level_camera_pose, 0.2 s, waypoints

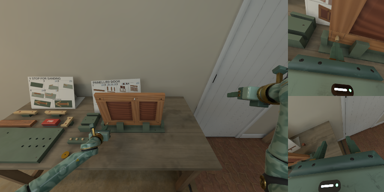R 442 264 362, 16 62 77, 98 0 -21, 62. L -265 576 415, 0 43 90, 100 0 0, 0. Base. Head 0 36. Camera 645, 0 59 81, 100 0 0
R610566341516562577598500479062 L434644354500543590600500500000 B500500500 E500500

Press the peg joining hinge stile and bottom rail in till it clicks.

R610566340516562577598500480062 L434644355500543590600500500000 E498502
